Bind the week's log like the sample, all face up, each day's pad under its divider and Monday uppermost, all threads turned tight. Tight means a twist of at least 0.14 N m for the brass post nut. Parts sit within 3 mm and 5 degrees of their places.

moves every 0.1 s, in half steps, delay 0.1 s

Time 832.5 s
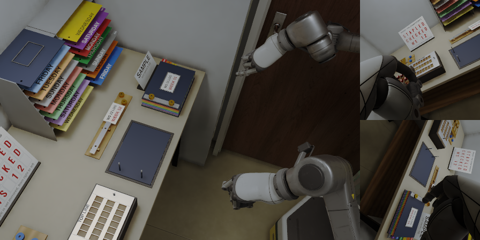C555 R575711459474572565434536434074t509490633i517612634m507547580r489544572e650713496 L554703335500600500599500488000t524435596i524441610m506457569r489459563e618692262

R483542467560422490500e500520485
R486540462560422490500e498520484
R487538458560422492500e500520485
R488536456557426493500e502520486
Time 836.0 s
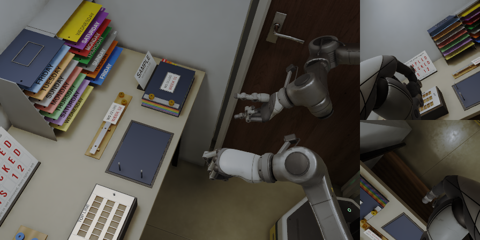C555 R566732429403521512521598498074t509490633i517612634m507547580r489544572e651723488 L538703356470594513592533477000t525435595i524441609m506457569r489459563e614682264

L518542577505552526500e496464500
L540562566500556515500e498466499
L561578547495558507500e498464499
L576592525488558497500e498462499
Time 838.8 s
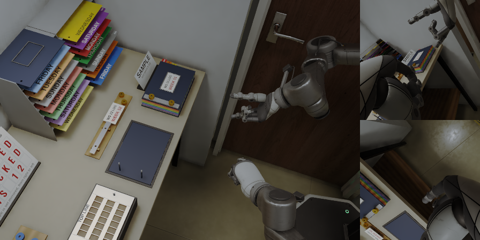C555 R562732429403521513521598497074t509490633i517612634m507547580r489544572e647723487 L562743368490596525537527411000t525434595i524440610m506457569r489459563e608663262

B538522489
B544525488
B548527486
B551529485
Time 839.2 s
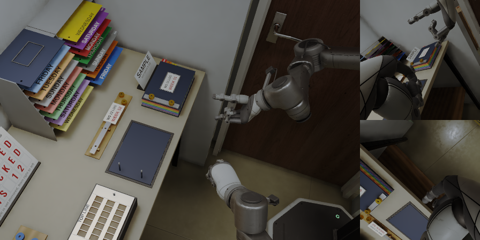C555 R547732427404521516520598497074t509490633i517612634m507547580r489544572e634723483 L545743366491596525534527410000t525434595i524440610m506457569r489459563e587663259

Lt499502508 B553530484
Lt499501507 B555531485
B556532484
B556532484
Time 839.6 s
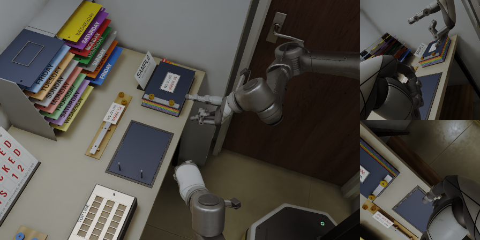C555 R523732425404521521520598496074t509490633i517612634m507547580r489544572e610723476 L518743364492596526529527408000t525435595i524441609m506457569r489459563e551663255

Lt499500508 B555531484
B553530485
B550529485
B547527486
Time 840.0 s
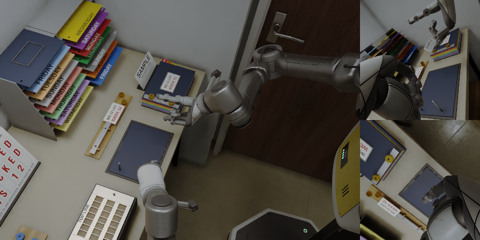C555 R503732424405521525520598495074t509490633i517612634m507547580r489544572e595723472 L496743364493596526526527407000t525435595i524441609m506457569r489459563e529662253

B543524488
B538521489
B532519491
Lt499501509 B526516492
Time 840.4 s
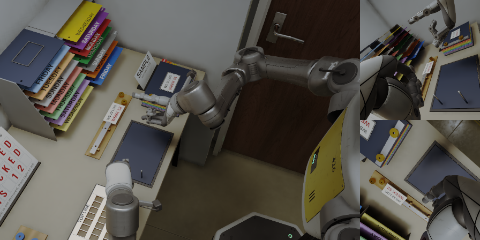C555 R484732425407521529520598494074t509490633i517612634m507547580r489544572e577723468 L474743365494596526522527406000t525435595i524440609m506457569r489459563e501662253

Lt498503511 B519511494
Lt499499510 B513507496
Lt499499508
R506498502 Lt499501509
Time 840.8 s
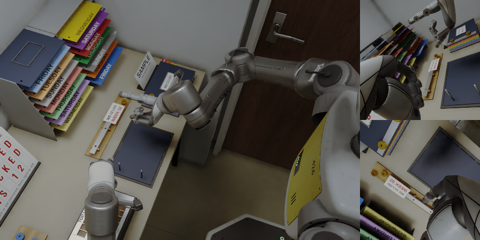C555 R477732425407521530520598494074t509490633i517612634m507547580r489544572e572723467 L467743365495596526520527406000t524436595i524440609m506457569r489459563e493662253

Lt499500510
Lt499501511
Lt499500508
Lt499500509
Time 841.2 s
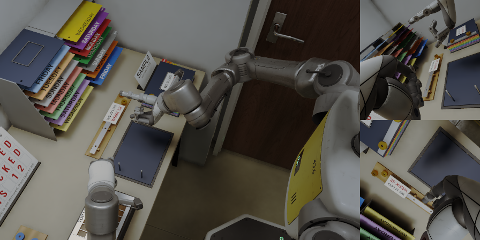C555 R478732425407521530520598494074t509490633i517612634m507547580r489544572e572723467 L467743365494596526520527406000t525435595i524440609m506457569r489459563e493662253

hold
hold
hold
hold
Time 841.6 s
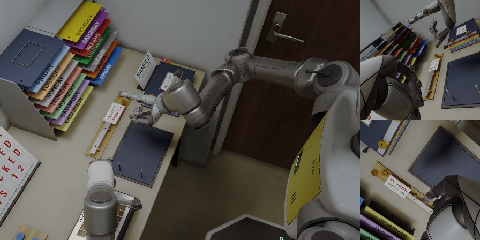C555 R477732425407521530520598494074t509490633i517612634m507547580r489544572e572723467 L467743365495596526520527406000t525435595i524440609m506457569r489459563e493662253

hold
hold
hold
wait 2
R480498507t500503501i499495502 L503494503
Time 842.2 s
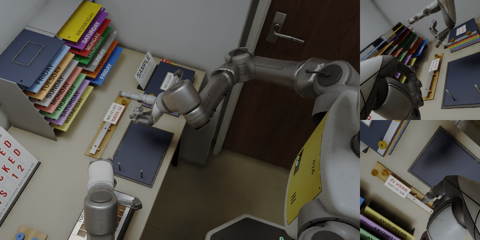C555 R477732425407521530520598494074t509490633i517612634m507547580r489544572e572723467 L467743365495596526520527406000t525434595i524440609m506457569r489459563e493662253

R456498517t501506501i499490502 L504492506
R434500525t501509500i499487501 L504492506
R421500528t502511500i500488500
R413498531t501510500i500491500
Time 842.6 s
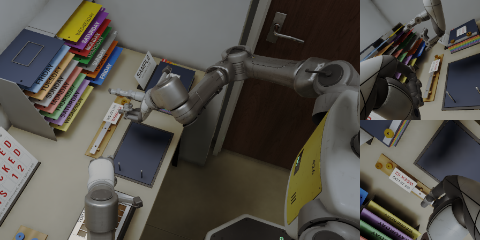C555 R466732429407521530520598494060t510498634i516600636m507547580r489544572e568721467 L467742366495596526520527406000t525434595i524440609m506457569r489459563e493662254

R413498531t501510500i500491500e461480480
R416498530t501510500i500490500 Lt498504510
R416498530t502510500i500490500 Lt499500508
R414498529t502510500i500490500
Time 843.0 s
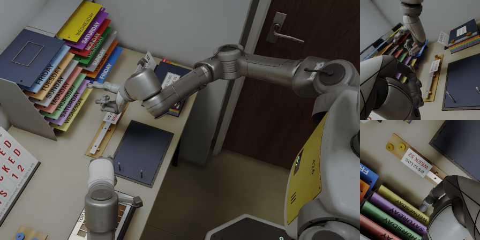C555 R445733436407521531520598494040t512511634i516587636m507547580r489544572e558714462 L467742366495596526520527406000t525435595i524441609m506457569r489459563e493661254

R416498530t501510500i500490500 Lt499500508
R431498526t501509500i500489500
R450498521t501508500i500488500
R476498510t501507500i500488500
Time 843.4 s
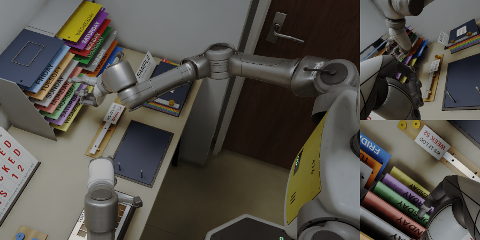C555 R431733442407521531520598494024t514521634i516576636m507547580r489544572e551710458 L467742366495596526520527406000t525435594i524440609m506457569r489459563e493661254

R494496504t501508500i501488499
Rt502510500i501493499
Rt502510500i501495500
Rt501505500i500499500
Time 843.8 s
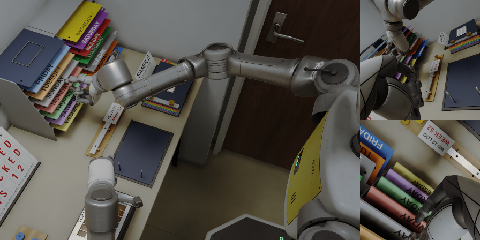C555 R429733442407521530520598494008t515531634i517564635m507547580r489544572e549708456 L467742366495596526520527406000t525435594i524440609m506457569r489459563e493661253

Rt501508497i502488496m500500499r500500498 Lt499501509
Rt502521492i504476490m500500496r500500497 Lt499503511
Rt500499501i500501501m500500501r500499500 Lt499499510
Rt499497503r500500501 Lt499500511
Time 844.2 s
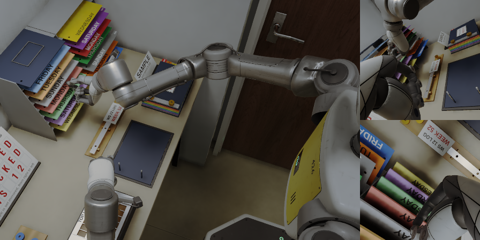C555 R429733442407521530520598494000t517541632i519552632m507547578r489544570e549708456 L467742366495596526520527406000t524436595i524440609m506457569r489459563e493661253

Rt500498502i498509503m500500503 Lt499500508
R502498501t501509497i501493497m500500499r500501499 Lt498503511
R494496504t500501500i499501500m500499500r500500501 Lt499500510
R484496507r500500501 Lt499500508
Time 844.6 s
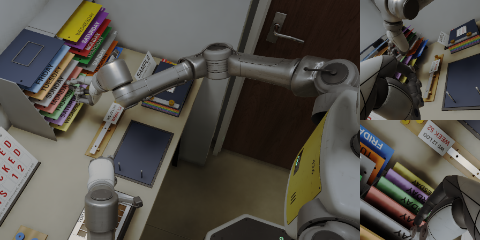C555 R428733443407521530520598494000t517542633i518557634m507547580r489544570e548708456 L467742366495596526520527406000t525435595i524440609m506457569r489459563e493661253

R482496508m500500501 Lt499499510
R482498506
R484498507499500502500
R486498507i500501500 Lt499500509
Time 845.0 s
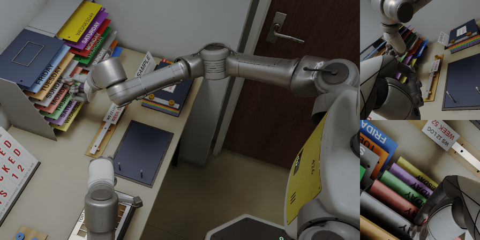C555 R424733444407521530520598493000t517539634i517561635m507547581r489544572e546706454 L467742366495596526520527406000t525434595i524440609m506457569r489459563e493661254

R487496505 Lt499502508
R490496504 Lt499501510
R495498502 Lt499501508
Lt499500508
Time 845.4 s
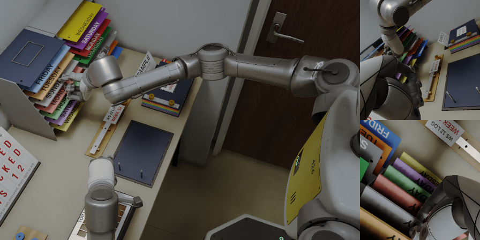C555 R421732445407520530519598493000t517538634i517562635m507547581r489544572e544705452 L467742366495596526520527406000t525434595i524440609m506457569r489459563e493661253

hold
Lt499500510
Rt500502500i500499500
Rt501505500i500496500
Rt501505500 Lt499501508
Rt501505500i501496500 Lt499501509
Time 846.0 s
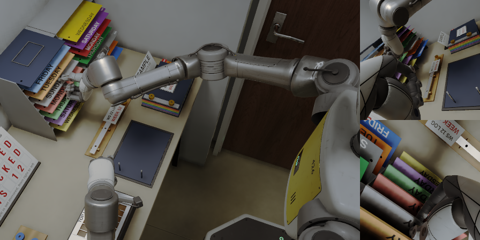C555 R421732445407520530519598493000t517540635i517561635m507547581r489544572e544705452 L467742366495596526520527406000t525434595i524440609m506457569r489459563e493661253

Rt500502499i500499499 Lt499501508
Rt502518493i503483493m500500498r500500498 Lt499500510
Rt504533483i506468482m500500496r500500497 Lt499501508
Rt506543474i509459473r500500497
Rt506542475i509460474m500500497r500500497 Lt498504511
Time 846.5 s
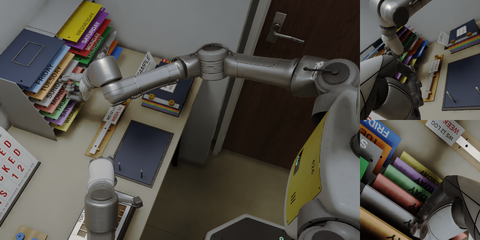C555 R421732445407520530519598493000t517544634i518558635m507547579r489544570e544705452 L467742366495596526520527406000t525434595i524440609m506457569r489459563e493661253

R506498500t506540476m500500497r500500497 Lt499500508
R519498495501500503500t505539476i509460473m500500497r500500497 Lt499500510
R536498491503500508500t505539476m500500497r500500497
R559496483505500513500t505539476m500500497r500501497e539542525
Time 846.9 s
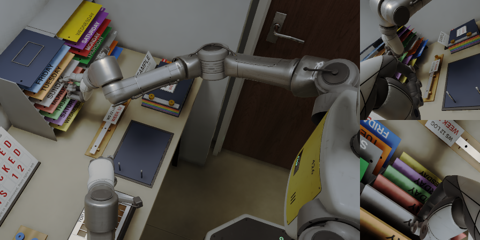C555 R423732444407519530518598494000t518545633i518558635m507547574r489544566e547707455 L467742366495596526520527406000t525434595i524440609m506457569r489459563e493661253

R578494478506500518500t505539477m500500497r500501497 Lt499501508
R591492473507500520500t505539477m500500497r500501497 Lt498504511
R599490470505500519500t505539476m500500497r500501497 Lt499502511
R603492467504500512500t505539476m500500497 Lt498503511
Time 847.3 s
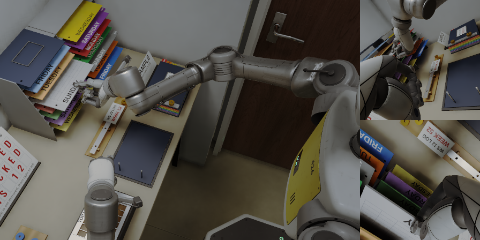C555 R437731440405508531508600498000t518545633i518558635m507548571r489545563e557715460 L467742366495596526520527406000t525435595i524440609m506457569r489459563e493661253

R603494467t505539476m500501497r500501499 Lt499500510
R599502465t505539477r500501499e546534510 Lt499500508
R594510461t505540477 Lt499500509
R592522456502502501500t505540477 Lt499501508
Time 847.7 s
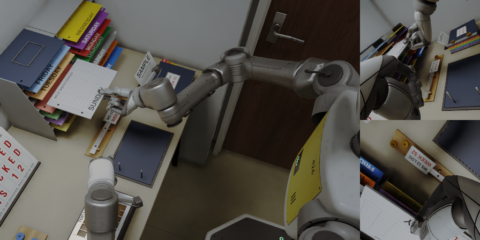C555 R458731433405503531503600499000t518545633i518558635m507548568r489546561e569723466 L467742366495596526520527406000t525435595i524440610m506457569r489459563e493661253

R587530452t505540476 Lt498504511
R585538446503500499500t505540476 Lt499500509
R585540446504500500500t505540476 Lt499501510
R584542448504500500500t505540476e535548473 Lt499501508
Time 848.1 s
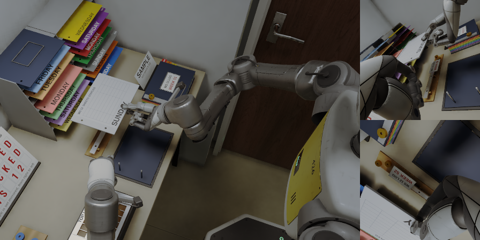C555 R477737423405503531503600500000t518545634i518558635m507549568r489546560e577731464 L467742366495596526520527406000t525435595i524440609m506457569r489459563e493661254

R583542446t505540476 Lt499500510
R583542446503500499500t505540476 Lt499500509
R579542450504500500500t505540476
R562546461t505540476i509461474
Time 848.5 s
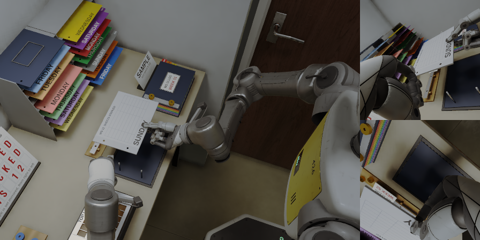C555 R496747410405503531505600503000t518544634i518557635m507549568r489546560e587743458 L467742366495596526520527406000t525434595i524440609m506457569r489459563e493661254

R542546472t505540476
R524546484t505540476 Lt499502508
R511544494t505540476 Lt499502510
R504540500t505540476 Lt499500509
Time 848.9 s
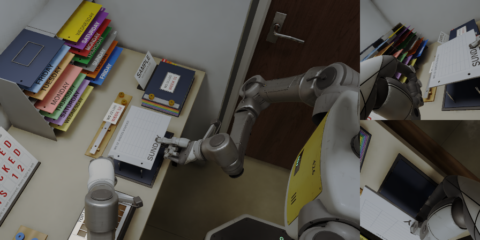C555 R504757405405503531504600504000t518544634i518557635m507549568r489546560e592747455 L467742366495596526520527406000t525434595i524440609m506457569r489459563e493661254

R504530502t505540476
R503516499t505540476
Rt505540476 Lt499501508
Rt505540476 Lt499501509
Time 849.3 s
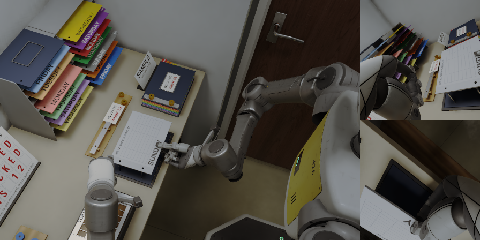C555 R504763405405503531504600504000t518544634i518557635m507549568r489546560e594747455 L467742366495596526520527406000t525434595i524440609m506457569r489459563e493661254

R502498501t505540476 Lt499501508
R502500501t505540476 Lt499500509
R499506502501502503500t505540476 Lt499501508
R497512501502502505500t505540476
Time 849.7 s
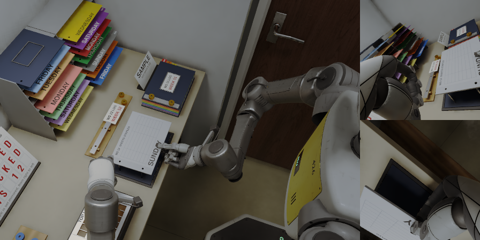C555 R504763405405503531504600504000t518544634i518557635m507549568r489546560e593747455 L467742366495596526520527406000t525434595i524440609m506457569r489459563e493661254

R500514500500502504500t505540476 Lt499500509
R502512501t505540476 Lt499500508
R502510501t505540476 Lt499502511
R502512501t505540476 Lt498504511
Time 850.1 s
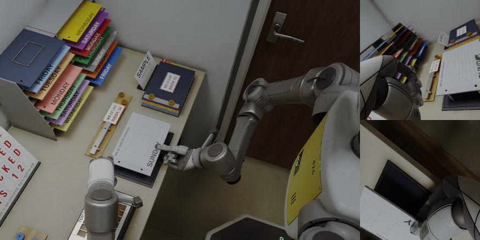C555 R503766405405501532502600504000t518544634i518557635m507549568r489546560e594748454 L467742366495596526520527406000t525434594i524440609m506457569r489459563e493661254

R502516501t505540476 Lt499502511
R502518501t505540476 Lt499500509
R502512501t505540476
Rt505540476 Lt499502509
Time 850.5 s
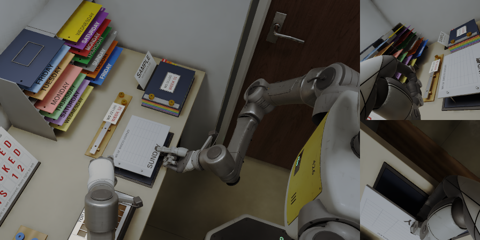C555 R503769405405501532502600504000t518544634i518557635m507549568r489546560e595749454 L467742366495596526520527406000t525434595i524440609m506457569r489459563e493661254

Rt505540476 Lt499501510
Rt505540476 Lt499502508
Rt503532484i506469482 Lt498503511
R503500499497500492500t501511496i502489496 Lt499500508
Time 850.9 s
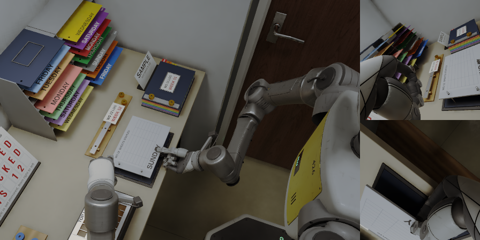C555 R503770405405501532502600504000t518544634i518557635m507549568r489546560e595749454 L467742366495596526520527406000t525435595i524440609m506457569r489459563e493661254

R502502501492500484500t500499500i500501500
R502504501488500478500 Lt499501508
R502504501488500476500i500501500 Lt498503511
R502504501488500476500t500500499i500500499 Lt499500510
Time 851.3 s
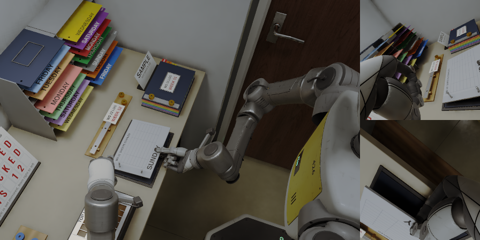C555 R503771405406515532515599498000t517542634i518560635m507549568r489546560e594748454 L467742366495596526520527406000t525435594i524440609m506457569r489459563e493661254

R504504500488500476500t500499499i500500499 Lt499501511
R517502496491500481500 Lt499500508
R532496491494500489500t500499500 Lt499500509
R536472491t500501500m500498512r500497511 Lt499500507
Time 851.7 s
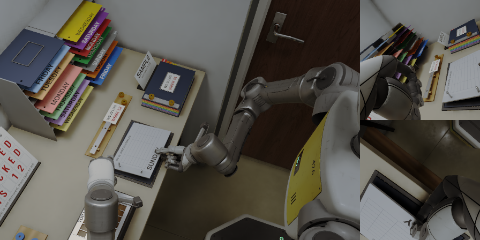C555 R504773405409530530528595491000t517541633i518561634m507549568r489546560e592747454 L467742366495596526520527406000t525434595i524440609m506457569r489459563e493661254

R529442493501500503500t500508498i501493498m500498510r500497509 Lt499500509
R513418505503500508500t501512496i502489496m500499505r500499505e483490504 Lt499502508
R495410522504500510500t501512496i502489496m500500497r500501497e479480513 Lt499502511
R473426554502500510500t499494502i499505502m500500503r500500503e487466536 Lt499500510
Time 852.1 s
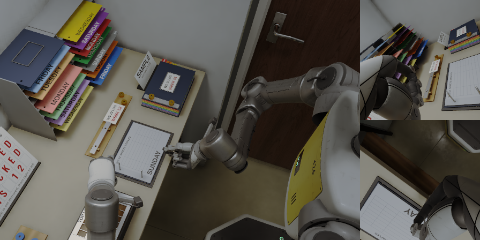C555 R510763404409530529528595491000t518545632i518557634m507547577r489543568e592747455 L467742366495596526520527406000t525434595i524440609m506457569r489459563e493661254

R455452583501502507500t499498501i499502501r500499504
R444472604502502505500t499494502i499505502m500500502
R439480611m500501502 Lt499501507
R438484613501500503500r500500501 Lt499502508
